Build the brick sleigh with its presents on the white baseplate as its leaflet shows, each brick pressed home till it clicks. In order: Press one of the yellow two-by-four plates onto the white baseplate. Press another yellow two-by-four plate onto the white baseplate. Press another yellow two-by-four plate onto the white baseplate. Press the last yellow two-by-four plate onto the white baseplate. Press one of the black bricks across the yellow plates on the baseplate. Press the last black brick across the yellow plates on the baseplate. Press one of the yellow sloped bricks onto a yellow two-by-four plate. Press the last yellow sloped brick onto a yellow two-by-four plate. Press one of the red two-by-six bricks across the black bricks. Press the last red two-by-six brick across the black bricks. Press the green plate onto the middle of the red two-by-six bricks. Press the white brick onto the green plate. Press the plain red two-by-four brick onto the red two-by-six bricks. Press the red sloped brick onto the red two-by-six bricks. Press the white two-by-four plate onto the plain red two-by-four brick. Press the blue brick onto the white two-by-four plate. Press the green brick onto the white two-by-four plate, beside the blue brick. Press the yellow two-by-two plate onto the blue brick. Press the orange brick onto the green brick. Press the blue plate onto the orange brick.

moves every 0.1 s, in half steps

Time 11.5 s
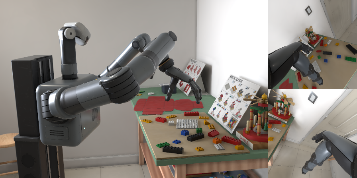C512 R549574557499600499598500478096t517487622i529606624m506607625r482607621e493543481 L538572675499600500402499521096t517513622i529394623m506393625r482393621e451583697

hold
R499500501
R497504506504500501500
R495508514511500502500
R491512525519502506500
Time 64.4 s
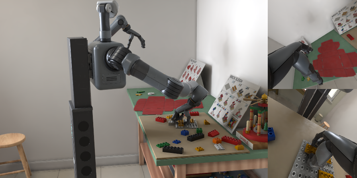C512 R566650704495600500403496525015t517524607i526566609m506544568r487541561e547578632 L503544838499600500404499472096t517513622i529394623m506393625r482393621e416555816

R500504500
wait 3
R500502500i500498500
R500500500t499500500i500499500
Rt500499500i500501500
R500500500t500498500i500502500
R500496500t500497500i500503500
R500492500t500503500i500497500m500500507r500499506
R500488500t500509500i499495500
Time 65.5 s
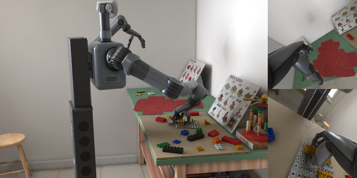C512 R566649704495600500403496525017t517522607i526567609m506544569r487541562e547578632 L503544838499600500404499472096t517513622i529394623m506393625r482393621e416555816

R500486500t500512500
R500488503500500497500t500509500i499495500
R499492507500500494500t501503500i500497500
R499498507500500494500t501496500i500498499m500500499r500500499
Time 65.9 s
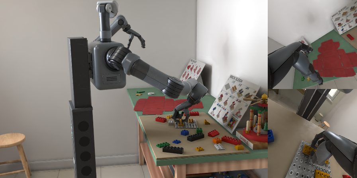C512 R567647705498600499403498525003t517533607i525560609m506544575r487540567e547577631 L503544838499600500404499472096t517513622i529394623m506393625r482393621e416555816

R500500506498500496500t500495500i500498500m500500501r500500501
R500500503500500497500t500501500m500500501r500500501
R499502501
R500506500t500504500i500499500
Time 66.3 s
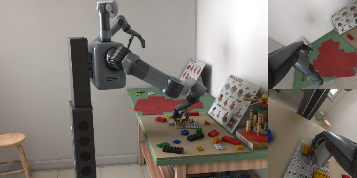C512 R567647706500600499403500525003t518532608i525559609m506544575r487540567e547577631 L503544838499600500404499472096t517513622i529394623m506393625r482393621e416555816

R500508500t500501499i500498499m500500499r500500499
R500512500t500502498i500496498m500500497r500500497
R500516500t500499500i500499500m500500499r500500499
R500522500t500502500i500499500r500500499
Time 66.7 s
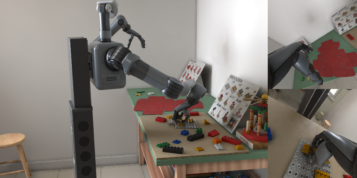C512 R566649706500600499403500525000t518534606i525556607m506544573r487540565e547578632 L503544838499600500404499472096t517513622i529394623m506393625r482393621e416555816

R500530497t500502500i500499500m500500497r500500497
R501532499
R501536499r500500497
R501536499m500500497r500500497
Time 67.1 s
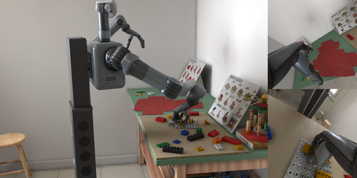C512 R566650706501600499403501525000t518534604i525555604m506544571r487540562e547579633 L502543837500600500404500472096t517513622i529394623m506393625r482393621e416555816

hold
Rm500500497r500501498
hold
Rm500500497r500501498
hold
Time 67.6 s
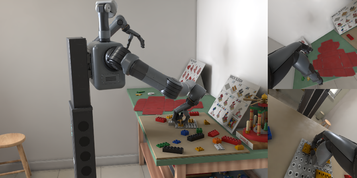C512 R566650706501600499403501525000t518534604i525555604m506544566r487541559e547579633 L502543837500600500404500472096t517513622i529394623m506393625r482393621e416555816

hold
R501520499t499501503i500500504m500500501e501498501
R501504499t499499503i500504504m500500504r500499504
R501488499t499496503i501508504m500499507r500499505
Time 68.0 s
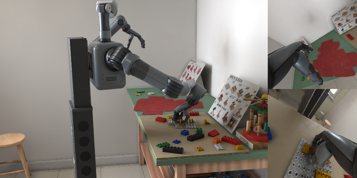C512 R567650706500600499403500525000t518534606i525557607m506544568r487541560e548578632 L503544838499600500404499472096t517513622i529394623m506393625r482393621e416555816

R501476499t499494502i501509503m500499508r500500507
R499476499m500500506r500500505
hold
R499498499
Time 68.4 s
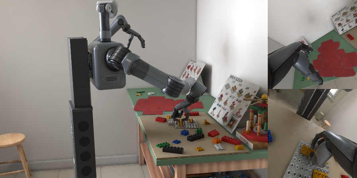C512 R566646706500600499403500525008t517529607i526564609m506543575r487541566e548576631 L503543838499600500404499472096t517513622i529394623m506393625r482393621e416555816

L503502500
hold
hold
R498490509500506500500
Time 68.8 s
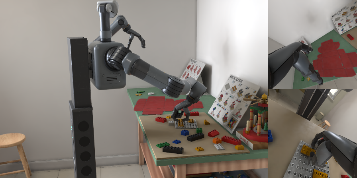C512 R566646706500600499403500526009t517529607i526564609m506543575r487541566e548576631 L504544838499600500404499472096t517513622i529394623m506393625r482393621e416555816

R497480521500514500500t500497500i500503500
R494478537501522501500t500491501i501508500
R490484550500530503500t500489500i501511500 L499500501
R489490557500536503500t500492500
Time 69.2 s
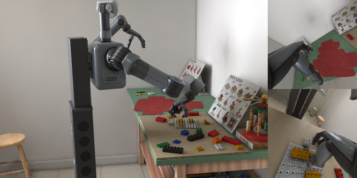C512 R565642715499600499410499544023t517519608i526573609m506543575r487541566e548577632 L503544838499600500404499472096t517513622i529394623m506393625r482393621e416555816

R490496559501536501500
R490502556503536500500i500501500
R489504557503536500500
R490504556501536501500
